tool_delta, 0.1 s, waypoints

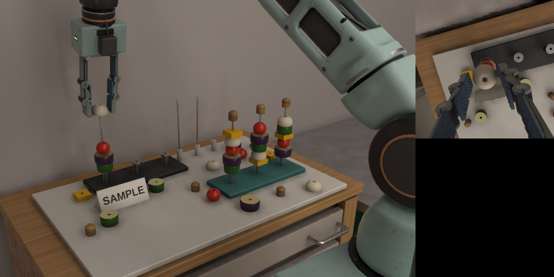R -233 305 954, -11 98 14, 81 0 59, 42. Base. Camera 517, 0 37 93, 100 0 0

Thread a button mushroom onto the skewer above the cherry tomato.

R500500500500499500504 B501501500
